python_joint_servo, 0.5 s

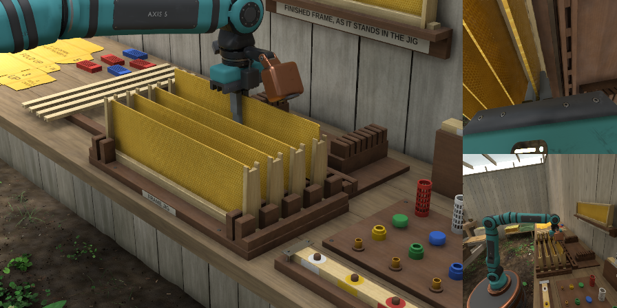R joints 21 11 89 -2 80 86, 718 -262 943, -1 -3 -100, 96 -29 0, 3. Base. Camera -499 -1037 1550, 76 50 -43, 54 -84 -2
arm.servo_j([0.370, 0.186, 1.551, -0.030, 1.399, 1.498])
arm.gripper.move(0.003)
base.move(0.000, 0.000, 0.000)

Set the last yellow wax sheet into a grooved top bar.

arm.servo_j([0.368, 0.190, 1.603, -0.032, 1.342, 1.501])
arm.gripper.move(0.000)
